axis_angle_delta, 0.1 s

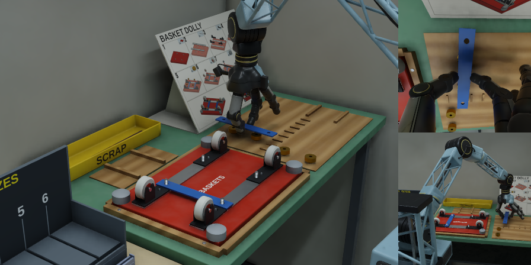R 792 -293 43, 0 -5 -100, 6 -100 5, 22, tips 0 -24 176, 30 115 164, 0 21 178, -30 115 165. Base. Camera -117 961 695, 60 -69 -40, -76 -66 1

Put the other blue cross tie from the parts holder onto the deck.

position: 0.0 0.0 0.8; gripper: 0.7; thumb: 0.0 1.4 -0.4; index: 0.0 -0.8 0.5; middle: 0.0 -2.2 -0.9; ring: 0.0 -0.8 0.5
base: 0.0 0.0 0.0
